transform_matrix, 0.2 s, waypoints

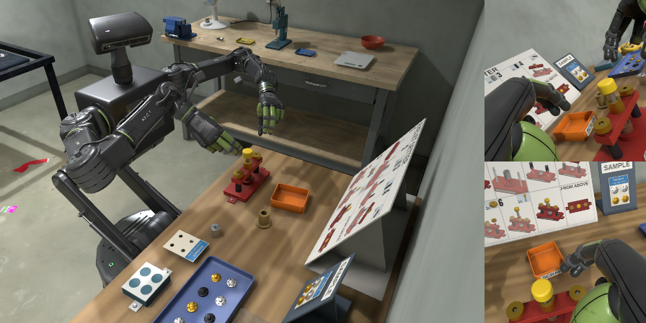R 464 -31 164, 33 58 -75, 86 -50 -1, 73, tips 15 2 124, 23 89 126, 6 92 125, -10 40 66, -22 39 60. L 493 128 128, 22 -56 -80, -59 58 -57, 72, tips 15 -3 124, 24 -89 126, 6 -92 125, -10 -40 66, -22 -39 60. Base. Camera 970 -806 761, -42 70 -59, 86 51 0
right matrix: 0.380 0.864 0.330 0.464 0.641 -0.503 0.579 -0.031 0.666 -0.008 -0.746 0.164; gripper: 0.073; thumb: 0.015 0.002 0.124; index: 0.023 0.089 0.126; middle: 0.006 0.092 0.125; ring: -0.010 0.040 0.066; little: -0.022 0.039 0.060
left matrix: -0.779 -0.588 0.218 0.493 -0.593 0.577 -0.561 0.128 0.204 -0.566 -0.798 0.128; gripper: 0.072; thumb: 0.015 -0.003 0.124; index: 0.024 -0.089 0.126; middle: 0.006 -0.092 0.125; ring: -0.010 -0.040 0.066; little: -0.022 -0.039 0.060
base: 0.000 0.000 0.000

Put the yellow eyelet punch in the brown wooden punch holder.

right matrix: 0.381 0.862 0.335 0.466 0.638 -0.507 0.579 -0.030 0.669 -0.008 -0.743 0.158; gripper: 0.053; thumb: 0.015 0.014 0.124; index: 0.024 0.081 0.126; middle: 0.006 0.080 0.125; ring: -0.010 0.040 0.067; little: -0.021 0.038 0.060
left matrix: -0.778 -0.588 0.219 0.495 -0.594 0.577 -0.561 0.129 0.203 -0.567 -0.798 0.122; gripper: 0.051; thumb: 0.015 -0.016 0.124; index: 0.024 -0.079 0.126; middle: 0.006 -0.080 0.125; little: -0.021 -0.038 0.061
